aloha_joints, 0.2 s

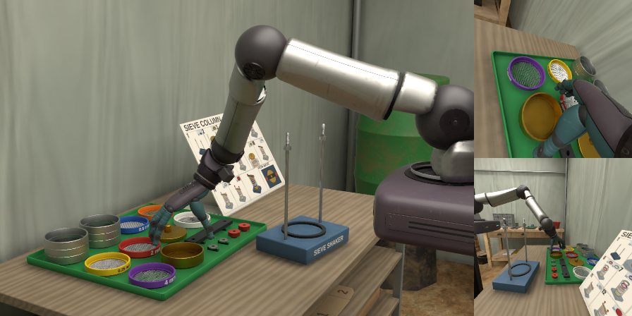R joints -20 72 -43 85 -75 -58 63, 629 16 62, -1 0 -100, 71 70 0, 96, tips 15 -18 120, 21 112 121, 4 112 122, -13 112 118, -27 106 101. Torso joints 775. Base. Camera -113 1058 551, 48 -84 -23, -87 -50 0
[-0.344, 1.251, -0.756, 1.475, -1.316, -1.020, 1.094, 1.00, 0.015, -0.018, 0.120, 0.021, 0.112, 0.121, 0.004, 0.112, 0.122, -0.013, 0.112, 0.118, -0.027, 0.106, 0.101, 0.775, 0.000, 0.000, 0.000]

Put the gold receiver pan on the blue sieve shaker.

[-0.343, 1.263, -0.750, 1.465, -1.302, -1.009, 1.085, 1.00, 0.015, -0.018, 0.120, 0.021, 0.111, 0.121, 0.004, 0.113, 0.122, -0.013, 0.112, 0.118, -0.028, 0.109, 0.098, 0.775, 0.000, 0.000, 0.000]
